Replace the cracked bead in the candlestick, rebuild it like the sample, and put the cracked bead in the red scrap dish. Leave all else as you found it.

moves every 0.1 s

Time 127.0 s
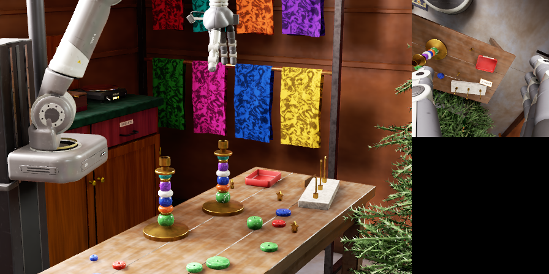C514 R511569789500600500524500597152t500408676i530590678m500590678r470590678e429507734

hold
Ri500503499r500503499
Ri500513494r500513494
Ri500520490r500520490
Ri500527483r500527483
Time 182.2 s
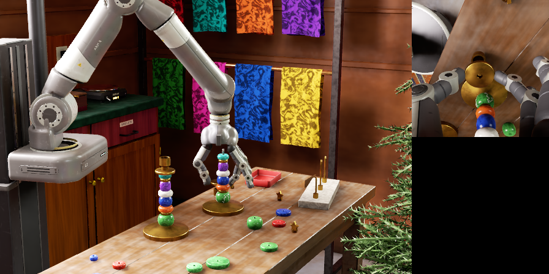C514 R510654744500600500600500493048t500462676i530594676m500534678r470595676e443514726

R500505500
hold
hold
hold
R498504507
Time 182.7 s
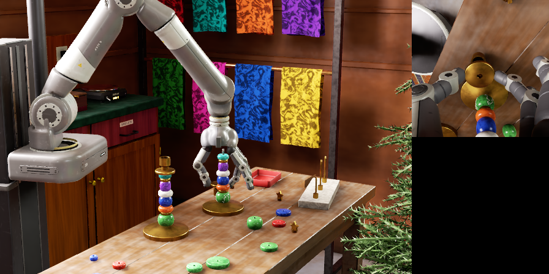C514 R510655744500600500600500493048t500462676i530594676m500534678r470595676e444515726

R498508513
R498509510
R500506503t500508498m500487497
R500503500t500503499m500496499
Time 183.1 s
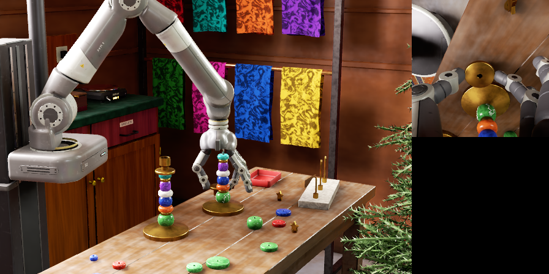C514 R510658747500600500600500493048t500462676i530594676m500534678r470595676e446516728

R500500500t500499500m500501500
Rt500498500m500502500
Rt500497500m500503500
Rt500496500m500504500
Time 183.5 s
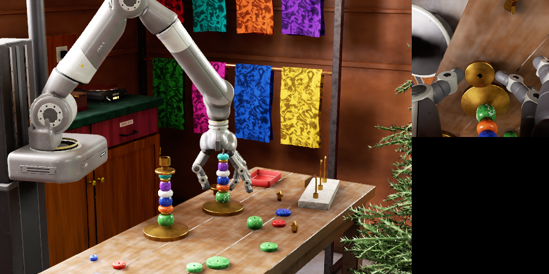C514 R510658747500600500600500493054t500460676i530594676m500537678r470595676e446516728

Rm500503500
Rt500498500i500514493m500503500r500513493
R500499500t500498500i500517491m500503500r500517491
R500492500i500517490m500503500r500516490
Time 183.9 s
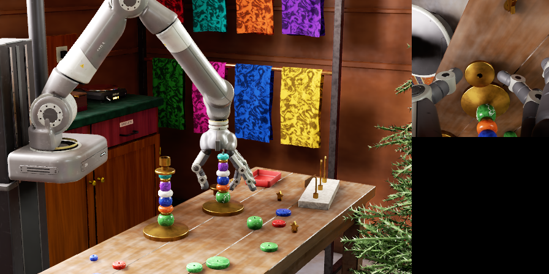C514 R510658747500600500600500493060t500457676i530608669m500540678r470610669e446516728

R500483499t500504500i500519486m500495500r500518486
R500470493m500495500
R501460487t500505500m500495500
R503455481t500505500m500495500
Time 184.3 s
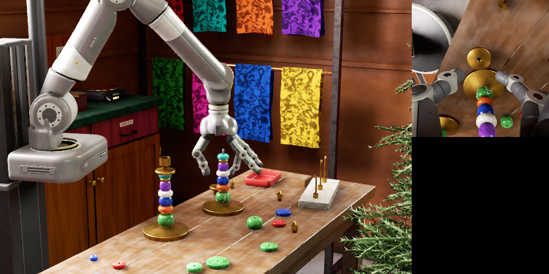C514 R510644744501600500600499493052t500461676i530624658m500536678r470619662e438511726

R504455475t500505500
R504457471t500503500i500500501m500495499r500505496
R504459469t500502500i500501500m500499500r500505495
R504462469r500505496
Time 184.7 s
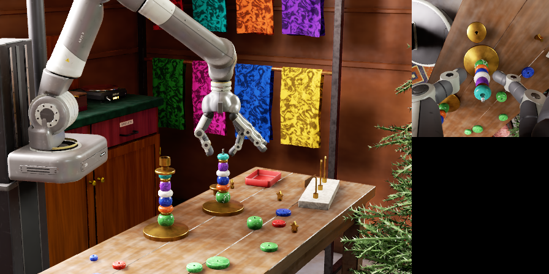C514 R512625731501600500600499493044t500464676i530624658m500532678r470623658e427506723

R504467470r500502498
R503478477
R502490486
R501497493
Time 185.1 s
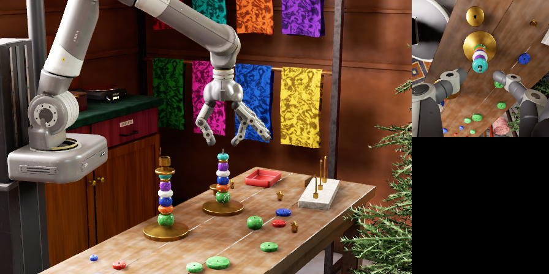C514 R513616722500600500600500493044t500465676i530625657m500532678r470624657e424505721

hold
hold
hold
R500505501
R500512501
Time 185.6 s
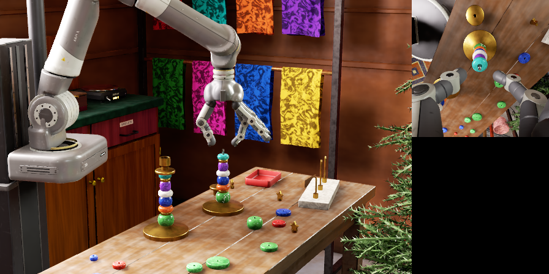C514 R513617722500600500600500493044t500465676i530625657m500532678r470624657e424505720

R500522501
R500529500
R499529499
R500524499t500503500m500498500
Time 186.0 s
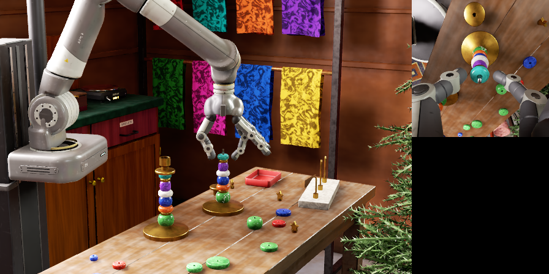C514 R513628722500600500600500493044t500465676i530625657m500532678r470624657e429507720

R499517500i500499501m500495499r500499501
R500511500t500502500i500501500m500499500r500501500
R500505500
hold
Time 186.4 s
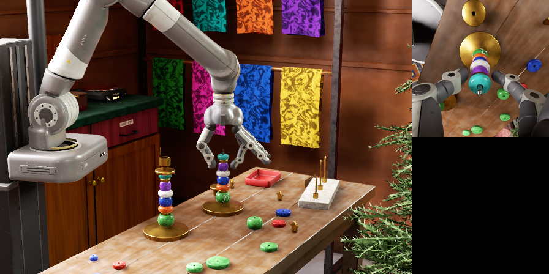C514 R513634722500600500600500493040t500467676i530626656m500530678r470625657e432508720

hold
Rt500504500m500496500
Rt500505500m500495500
Rm500495500
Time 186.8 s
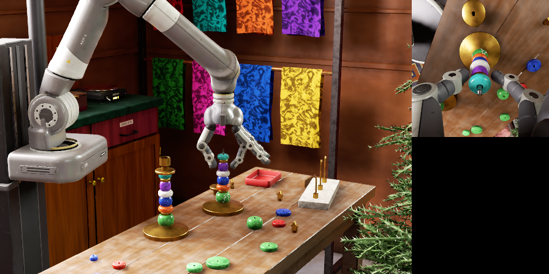C514 R513634722500600500600500493035t500470676i530624658m500528678r470624658e432508720

Rt500505500m500495500
Rt500505500m500495500
Rt500505500m500495500
Rt500501500m500499500
Rt500504498i500499501m500493497r500499501
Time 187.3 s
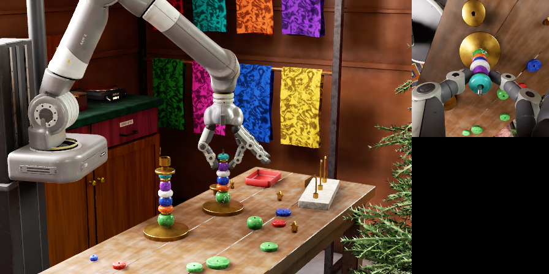C514 R513634722500600500600500493026t500474676i530624658m500524679r470624658e432508720

Rt500508497i500495504m500487495r500495504
Rt500510496i500491507m500484494r500491507
Ri500492506r500492506
R500495500t500510497i500492506r500492506
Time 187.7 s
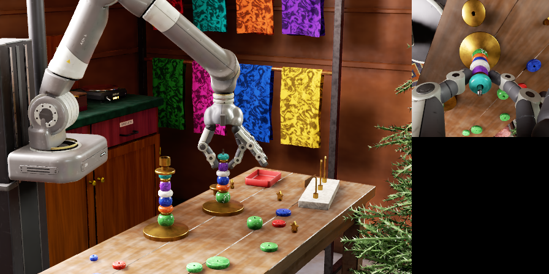C514 R513634722500600500600500493024t500475675i530616664m500522677r470616664e432508720

R500488500i500492505r500492505
R500477500i500492505m500484495r500492505
R500468500i500492505r500492505
R500462500i500492505r500492505
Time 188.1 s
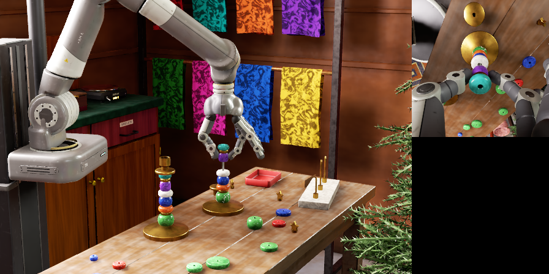C514 R513625722500600500600500493024t500475675i530607670m500522678r470606670e427506720

R499461499i500492505r500492505
R496468496i500493503r500494503
R492480491500501501500
R485500484500503501500i500497501r500498501
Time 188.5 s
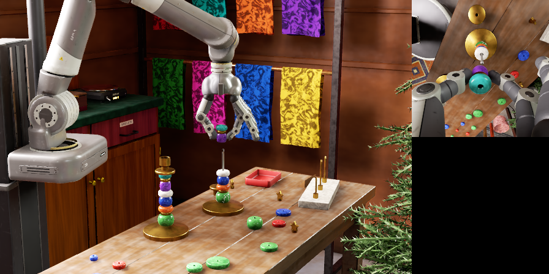C514 R511611720500600500600500493024t500475675i530597675m500522678r470598675e420504721

R479519478500505500500i500497501r500497501
R476532475500506500500
R476539475500506500500
R478543477500506500500
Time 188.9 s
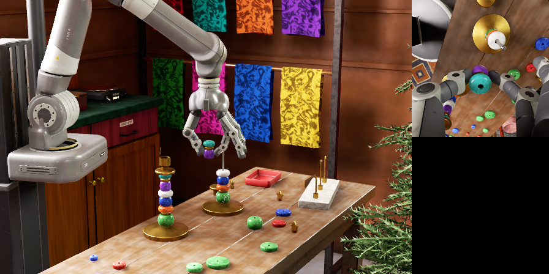C514 R501624710500600500599500484024t500475675i530595676m500522678r470595676e417503719

R480544479500506500500
R481545480500507500500
R482546482500507500500
R484547484500506500500
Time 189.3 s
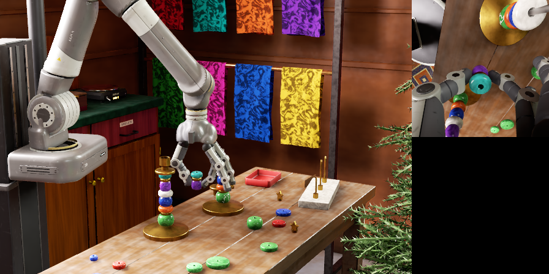C514 R493644702500600501597500474024t500475675i530594676m500522678r470595676e424505715

R487546486499506500500e526512485
R491539491499504500500e524512487
R495529495500502499500
R498518499500501499500
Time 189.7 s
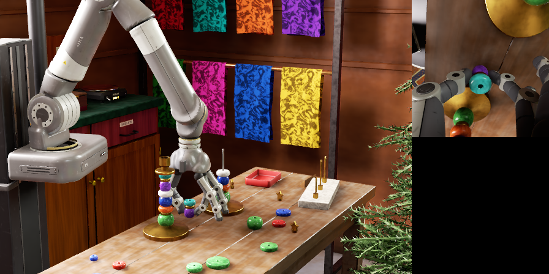C514 R488662697500600500595500468024t500475675i530594676m500522678r470595676e435511710

R500509500
R500503500
hold
hold
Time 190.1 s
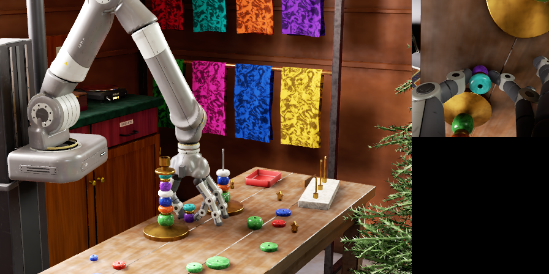C514 R488664697500600500595500468024t500475675i530594676m500522678r470595676e437512709

Rt500507498m500488496
Rt500502499m500496499
Rt500499500m500501500
Rt500498500m500502500
Rt500497500m500503500
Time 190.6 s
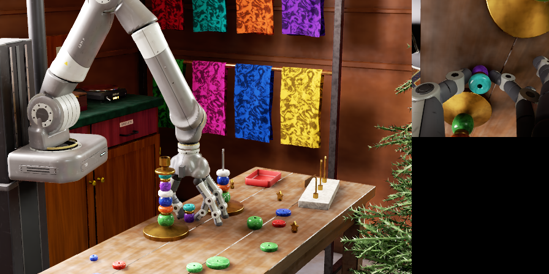C514 R488664697500600500595500468027t500473676i530594676m500524678r470595676e437512709

Rt500496500m500504500
Rt500494500i500514493m500506500r500514492
Rt500496500i500520489r500517491
Rt500498500r500517490
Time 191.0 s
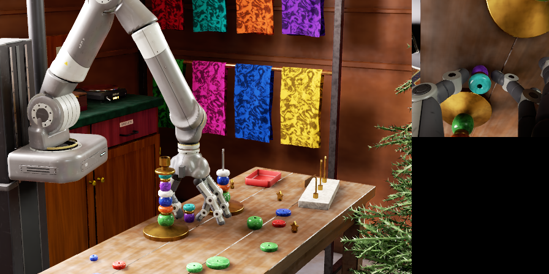C514 R488664697500600500595500468038t500468676i530606670m500529678r470606670e437512709

Ri500515490r500515490
R500499500t500498500i500512491m500503500r500513490
R500494500i500508493
R500487500
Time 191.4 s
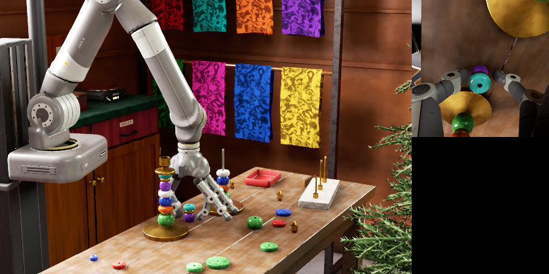C514 R488663697500600500595500468042t500466676i530622660m500532678r470622659e436511709

R500476500i500504496r500502498
R501466501t500496500i500505496m500503500
R505459505500498500500
R510456510500495501500i500504496
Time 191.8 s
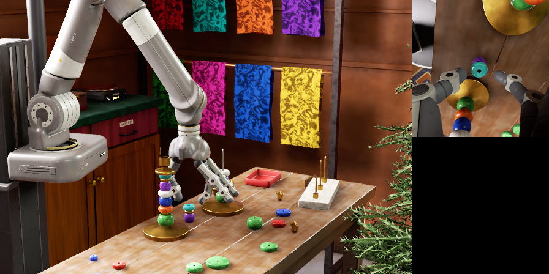C514 R489649698501600500595499469048t500463676i530623658m500535678r470624657e425506713

R516456516500493501500
R520458520500493500500i500501499
R522460523500492500500
R524462525500492501500
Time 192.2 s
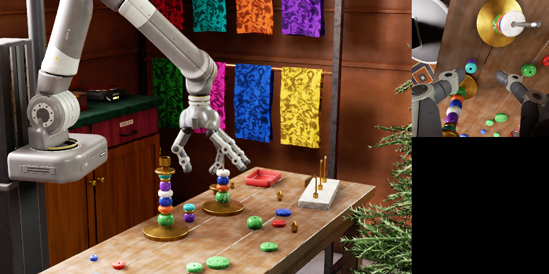C514 R496632705501600500598499478050t500462676i530625657m500535678r470624657e418503718

R526464526500493501500
R527467527500493501500
R525475526501493500500
R522485523501495500500
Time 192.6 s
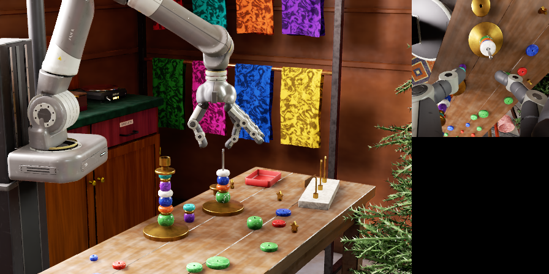C514 R509616718500600500600500490050t500462676i530625657m500535678r470624657e420503720

R515497515500497500500
R508506507
R502507502
hold
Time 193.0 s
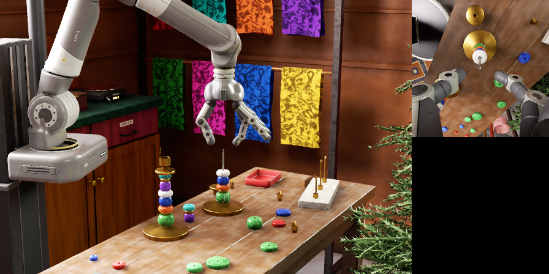C514 R513616722500600499600500493050t500462676i530625657m500535678r470624657e424505720

hold
hold
R500507500
R500517500
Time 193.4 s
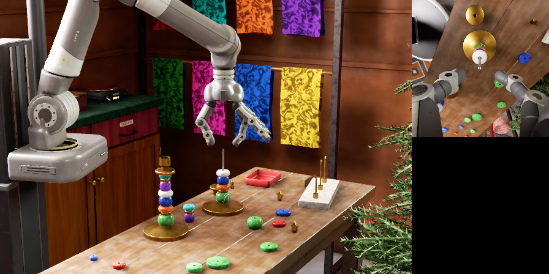C514 R513618722500600500600500493050t500462676i530625657m500535678r470624657e424505720

R500531500
R499540500
R499540500
R500533500m500499500
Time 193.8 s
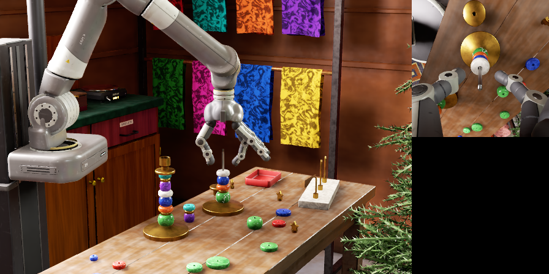C514 R513631722499600500600500493050t500462676i530625657m500535678r470624657e432508719

R500522500t500503500i500498502m500494499r500499501
R499512500t500502500i500499500m500498500r500501500
R499505500t500504500i500498501m500494499r500499501
Rt500501500i500501499m500501500r500500499
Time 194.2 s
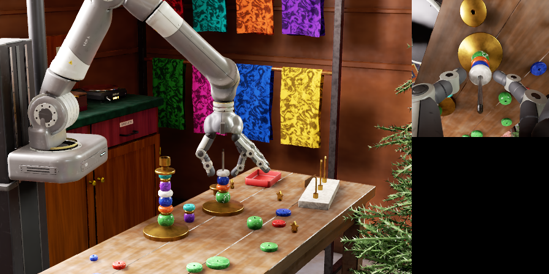C514 R513640722500600500600500493044t500464676i530623658m500532678r470625657e435510718

hold
Rt500504500m500497500
Rt500505500r500504496
hold
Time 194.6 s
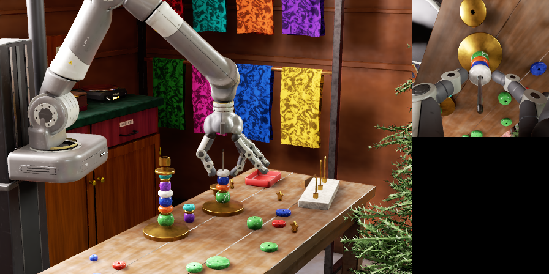C514 R513640722500600500600500493040t500467676i530625657m500530678r470620661e435510718

Rt500501500m500496500
Rt500503499i500499501m500495499r500504496
Rt500507498i500493506m500489497r500501499
Rt500511497m500485495r500497503
Ri500492506r500494504
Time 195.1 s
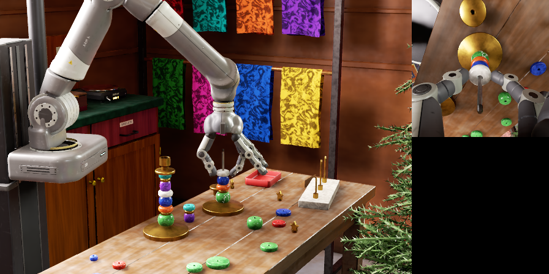C514 R513640722500600500600500493035t500469676i530619662m500527677r470616664e435510718

Rt500511497i500492506m500485495r500494505
Ri500492506m500485496r500493505
Ri500492505r500492505
R500499500i500492505r500494504
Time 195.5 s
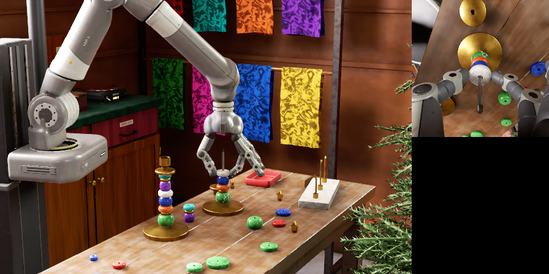C514 R513640722500600500600500493034t500469676i530609669m500527678r470607671e435510718

R500493500i500492505r500495503
R500484499i500492505r500496502
R500471499i500492504
R499460500r500497501
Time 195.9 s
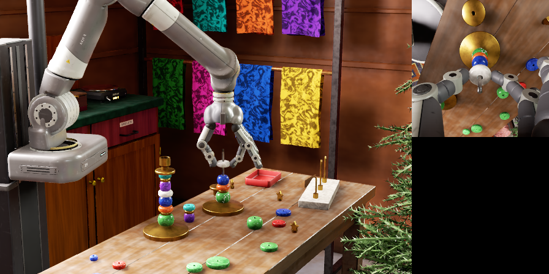C514 R513630722500600500600500493034t500470676i530599675m500527678r470602673e431508719

R500456500i500496502r500496502
R499458499i500497501r500496502
R496470495i500497501r500496502
R490484489500502501500
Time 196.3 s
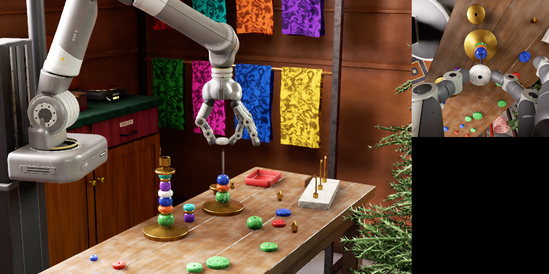C514 R511615721500600500600500493034t500470676i530595676m500527678r470598675e422504720

R482503481500504501500
R475517474500506500500r500498501
R473527471500508500500
R473532472500508500500
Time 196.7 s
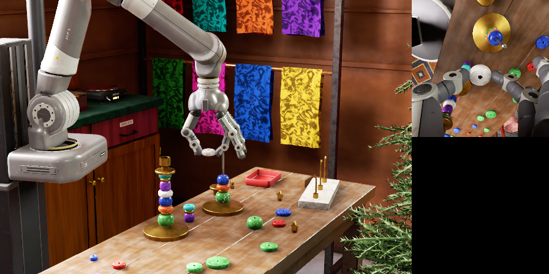C514 R501623709500600500598500483034t500470676i530594676m500527678r470596676e417503719

R474536473500508500500
R476538475500508500500
R479539478500508500500
R483538482500507500500
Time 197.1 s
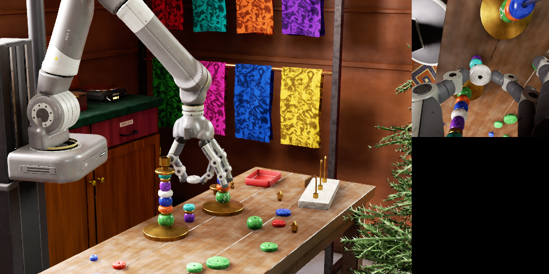C514 R491640699500600500596500471034t500470676i530594676m500527678r470596676e419503716

R489530489500505500500
R495520495
R498509499
R499502500
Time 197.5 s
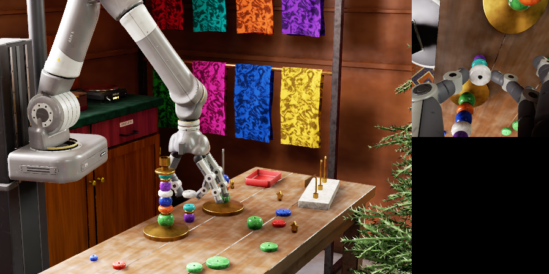C514 R488648697500600500595500468034t500470676i530594676m500527678r470596676e424505713

hold
hold
R500510500
R499518500
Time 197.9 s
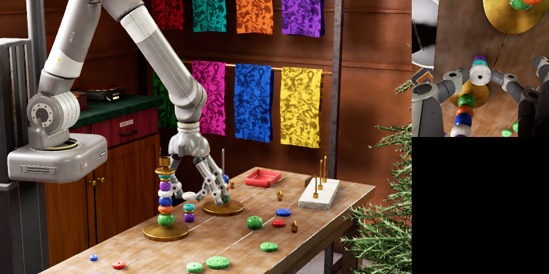C514 R488651697500600500595500468034t500470676i530594676m500527678r470596676e425506713

R499516500
R500508500t500508498m500488497
Rt500503499m500496499
Rt500499500m500501500
